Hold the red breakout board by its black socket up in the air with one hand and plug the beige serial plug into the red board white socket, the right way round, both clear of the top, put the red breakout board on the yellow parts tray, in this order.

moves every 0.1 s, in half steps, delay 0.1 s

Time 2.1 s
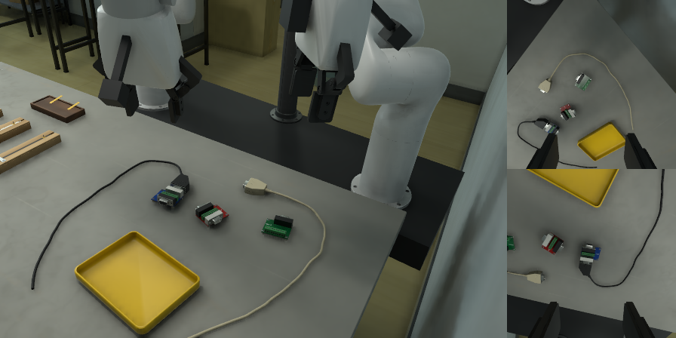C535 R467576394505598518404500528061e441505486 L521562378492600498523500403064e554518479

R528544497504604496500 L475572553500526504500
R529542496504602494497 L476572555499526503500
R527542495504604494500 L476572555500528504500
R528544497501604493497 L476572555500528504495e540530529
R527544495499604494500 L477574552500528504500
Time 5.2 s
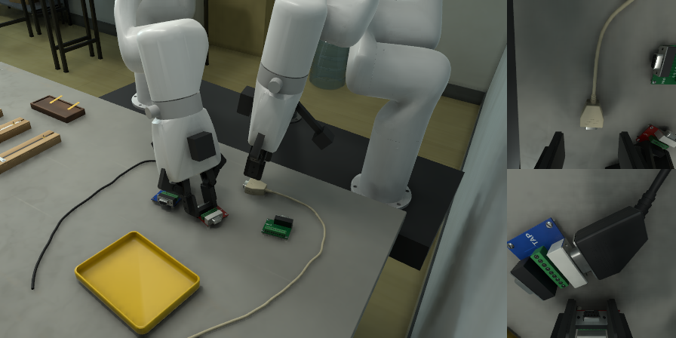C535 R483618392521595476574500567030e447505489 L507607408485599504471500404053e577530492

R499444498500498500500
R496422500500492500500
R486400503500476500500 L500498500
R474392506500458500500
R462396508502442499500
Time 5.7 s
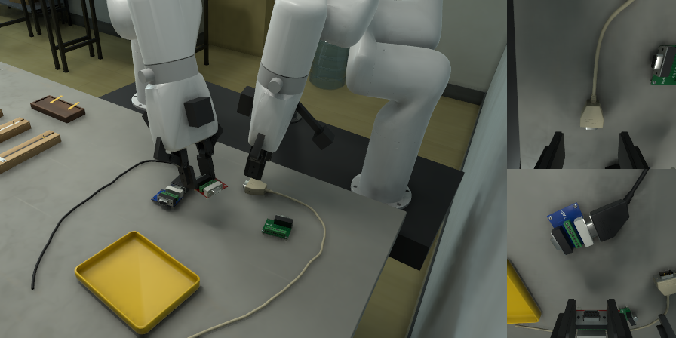C535 R483603392523595477569501572030e444501496 L508607408485599504471500404053e577530492

R461412511503432501500
R466442508503442501500
R476464505502462499500
R491488505502480499500
R496494500
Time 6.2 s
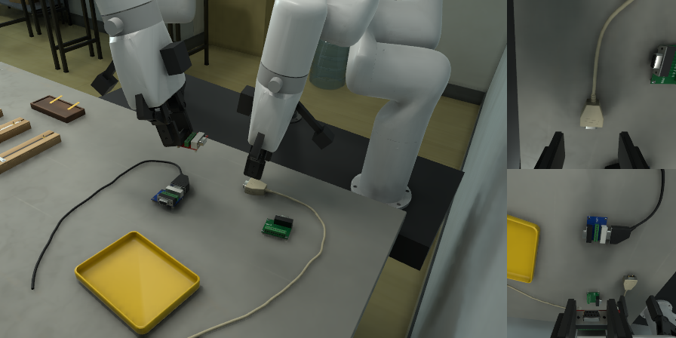C535 R474584394531595491528500596030e440499502 L507607408485599504471500404053e577530492

hold
hold
Le504490494
Le515474481
Le525460469
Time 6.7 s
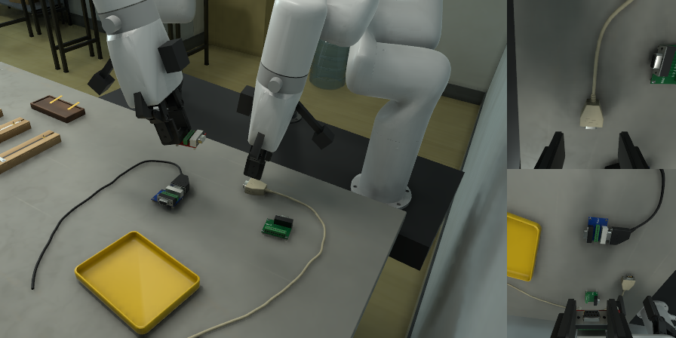C535 R474583394531595491527500596030e440499502 L507607408485599504471500404053e577529492

L502500499500502500500e523464470
L500502500500504500500e521466471
L501512497500506500500
L500524500500508500500
L504542498500506500500
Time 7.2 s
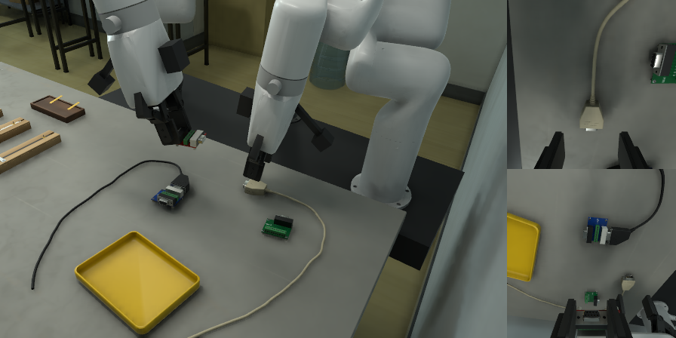C535 R474583394531595491527500596030e440499501 L507608408485599505467500405053e580523487

L502552499
L502546499
L500534500500500500460
L500516500498500501460
L500506500498500501460
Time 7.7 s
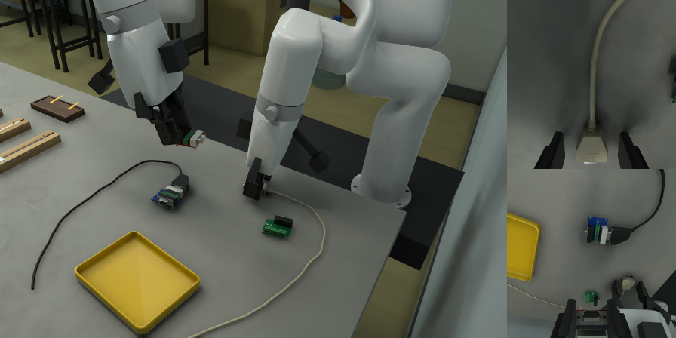C535 R474583394531595491527500596030e440499502 L508618408486599506465501406053e576517482

hold
hold
L500500500500500500460
hold
hold
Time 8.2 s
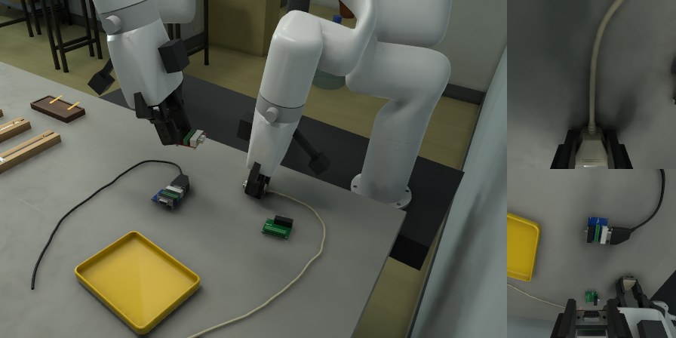C535 R474583394531595491527500596030e440499502 L508619408485599505465500406030e577517482

hold
L500490500
L500478500
L498452496
L496430493e510526524
L490404476502498499500e490516516
L486390455502494499500
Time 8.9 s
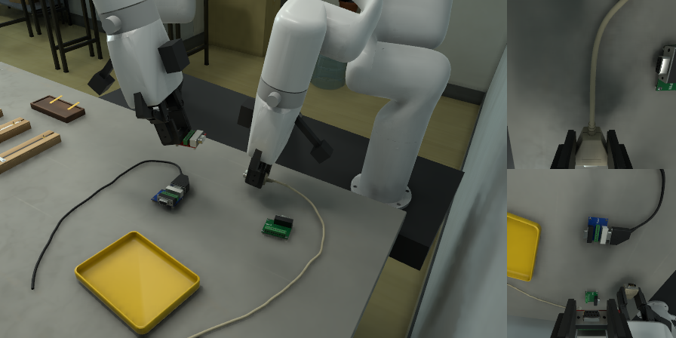C535 R474583394531595491527500596030e440499502 L508610407485599505465499406030e580521486

L480392429502492499500
L476404413501492497500
L476428418501492497500
L482454437500492500500
L489478465
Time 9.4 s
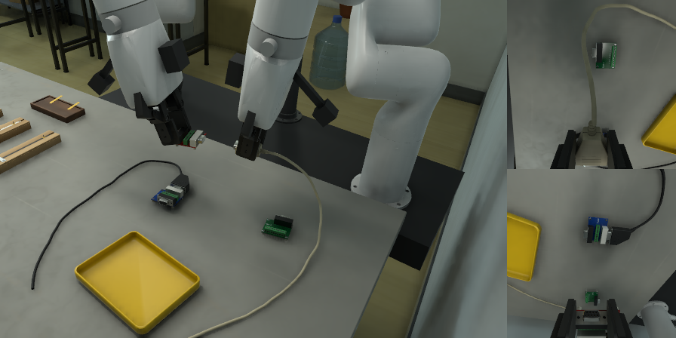C535 R474583394531595491527500596030e440499502 L503587392485599505470500404030e568514478

L494492483
hold
hold
L500500500
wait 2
L488500504499500498500
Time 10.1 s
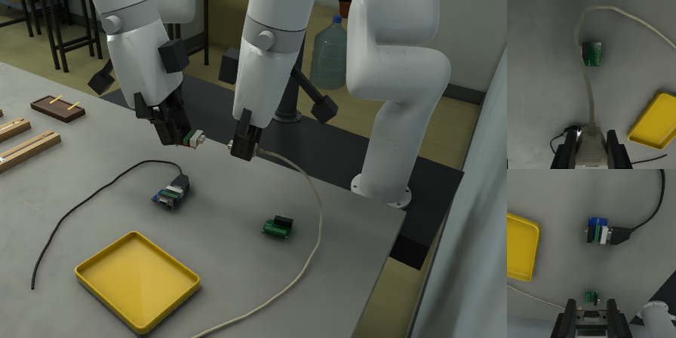C535 R474583394531595491527500596030e440499502 L501583386485599504473500404030e566512475

L477502507501498497500
L467500510
L466500508
L468498507498500501500e489500496
L475502508
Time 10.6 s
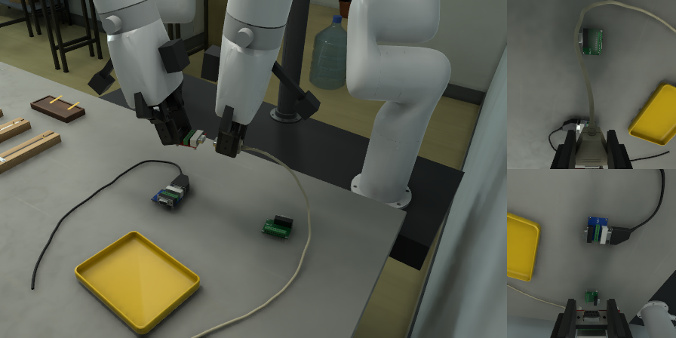C535 R474583394531595491527500596030e440499502 L495583388486599504474501403030e565510473

L482500505
L484500504
L486500503501500502500
L484500504502502504500
L479500504
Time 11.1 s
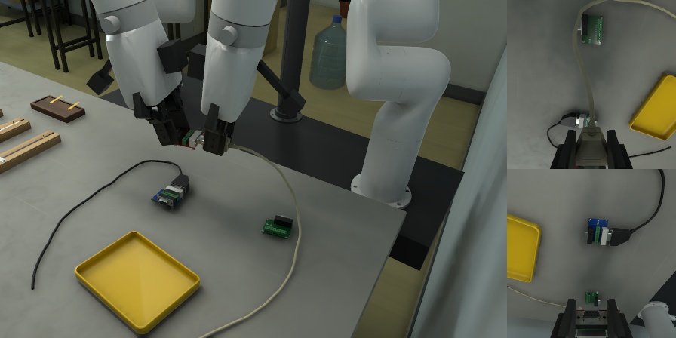C535 R473584394530595491527500596030e440499501 L491583389486599504474500403030e563510472

L477500503500502504500
L473498505500502504500
R516498501 L474498506501502506500
L472498507
L475498508
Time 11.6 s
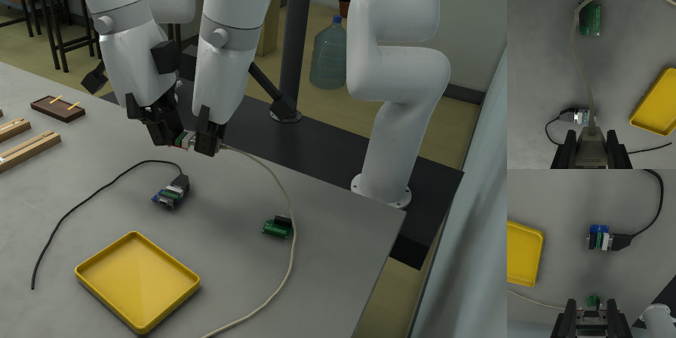C535 R471584394529595491528500596030e440499502 L488584389484599505474501404030e562509470

L477496507
L485496505500502504500
L497494504499502503500
L511494504498500501500
L520494503498498496500
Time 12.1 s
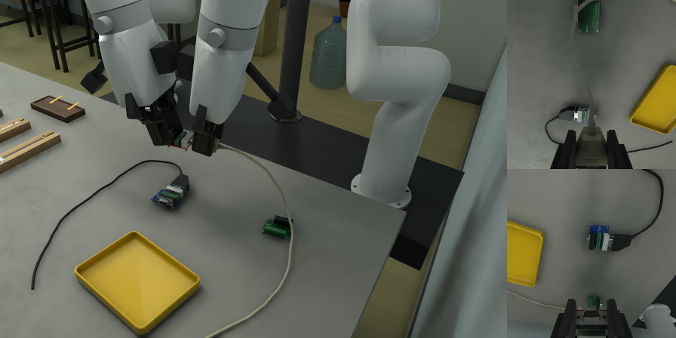C535 R471584394530595491528500596030e440499502 L487584389484599505473500404030e562508469

L521496501
L513498500498500496500
L509500500499500498500
hold
hold
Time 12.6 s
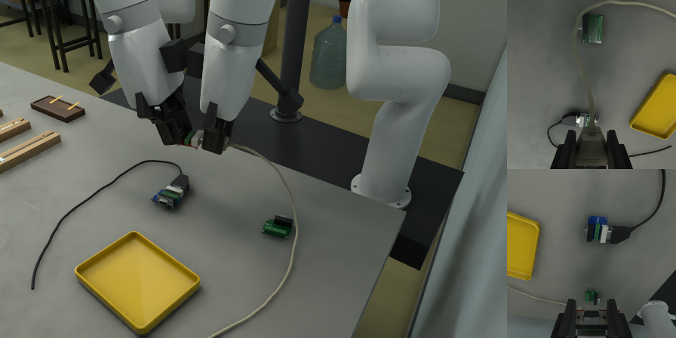C535 R474583394531595491527500596030e440499502 L491583389486599504474500403030e563510472

hold
L502500499502500499522
hold
L502500499500500500500
L500500500
L502494499
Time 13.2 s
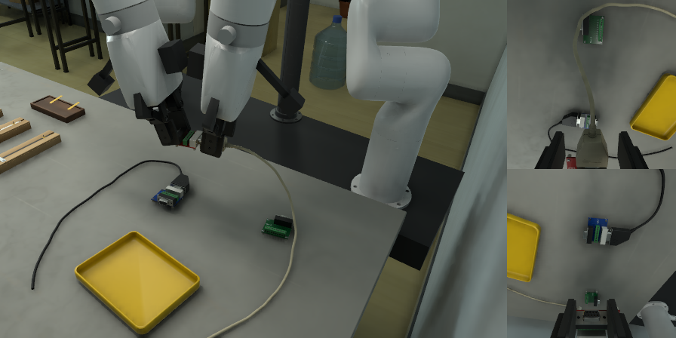C535 R474584394531595491527500596030e440499501 L491583389486599504474500403052e563510471

L505484497
R499498498 L514464497
R498500496500502500500 L523446497
R492500484500506500500 L539438498
R482500464500512500500 L557448502
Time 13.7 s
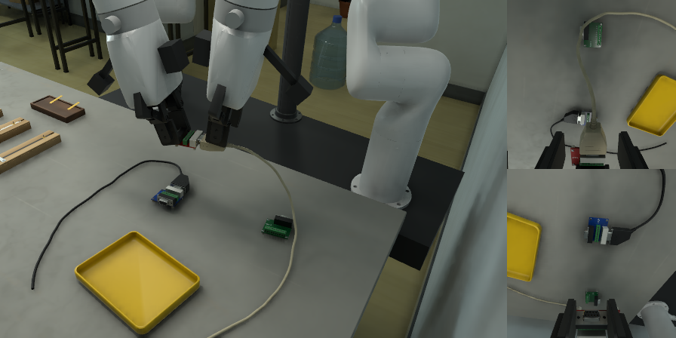C535 R474583394531595491527500596030e440499501 L493578389486599504474500403052e565511473

R468500438500520500500 L559462506
R457502414499528498500 L549478509e508518525
R448514401499532498500 L530492505
R442532395499534498500
R451556404500532500500e508546422 L504500500
